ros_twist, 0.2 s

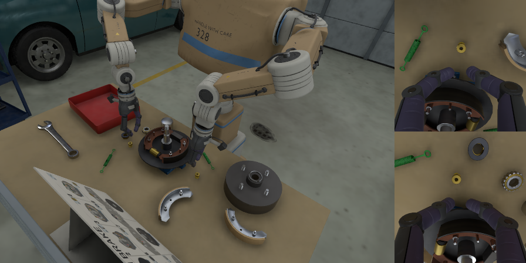R 416 -121 84, 1 10 -100, -97 -24 -3, 15, tips 0 -16 146, 0 16 146. L 366 155 85, 0 -9 -100, 97 23 -2, 16, tips 0 17 146, 0 -16 146. Base. Camera 866 503 744, -62 -44 -65, -63 77 8

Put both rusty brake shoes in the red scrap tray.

right_twist: {linear: {x: -0.079, y: 0.064, z: 0.054}, angular: {x: 0.00, y: -0.15, z: 1.49}}
right_gripper: {position: 0.015}
right_thumb: {thumb_x: 0.000, thumb_y: -0.010, thumb_z: 0.005}
right_index: {index_x: 0.000, index_y: 0.014, index_z: 0.009}
left_twist: {linear: {x: 0.015, y: -0.080, z: 0.049}, angular: {x: 0.00, y: 0.13, z: 1.52}}
left_gripper: {position: 0.009}
left_thumb: {thumb_x: 0.000, thumb_y: -0.014, thumb_z: -0.001}
left_index: {index_x: 0.000, index_y: 0.016, index_z: -0.002}
cmd_vel: {linear: {x: 0.000, y: 0.000}, angular: {z: 0.00}}
